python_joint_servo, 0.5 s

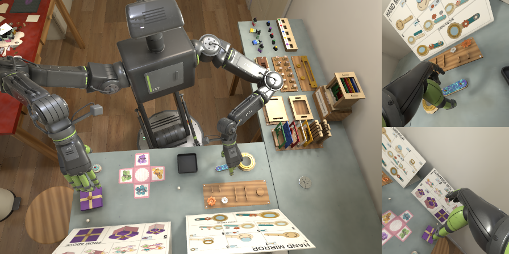R joints 0 123 31 106 111 -74 34, 411 -338 1221, -1 1 -100, 100 -5 -1, 96, tips 15 -12 123, 21 106 124, 4 106 125, -13 107 122, -28 104 102. L joints 67 46 -83 117 37 -76 73, 477 147 851, 0 0 -100, -100 3 0, 54, tips 15 0 124, 15 -95 125, 6 -44 75, -10 -40 66, -21 -39 60. Torso joints 390. Base. Camera 711 -146 1940, -40 17 -90, 38 92 1
right.servo_j([-0.005, 2.149, 0.535, 1.850, 1.946, -1.293, 0.601])
right.gripper.move(0.096)
right.move_thumb(0.015, -0.012, 0.123)
right.move_index(0.021, 0.106, 0.124)
right.move_middle(0.004, 0.106, 0.125)
right.move_ring(-0.013, 0.107, 0.122)
right.move_little(-0.028, 0.104, 0.102)
left.servo_j([1.176, 0.807, -1.452, 2.050, 0.638, -1.331, 1.278])
left.gripper.move(0.054)
left.move_thumb(0.015, 0.000, 0.124)
left.move_index(0.015, -0.095, 0.125)
left.move_middle(0.006, -0.044, 0.075)
left.move_ring(-0.010, -0.040, 0.066)
left.move_little(-0.021, -0.039, 0.060)
torso.move(0.390)
base.move(0.000, 0.000, 0.000)

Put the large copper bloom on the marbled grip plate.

right.servo_j([-0.006, 2.150, 0.535, 1.849, 1.946, -1.293, 0.601])
left.servo_j([1.239, 0.540, -1.398, 1.857, 0.645, -1.623, 1.501])
left.gripper.move(0.030)
left.move_thumb(0.017, -0.017, 0.106)
left.move_index(0.016, -0.078, 0.108)
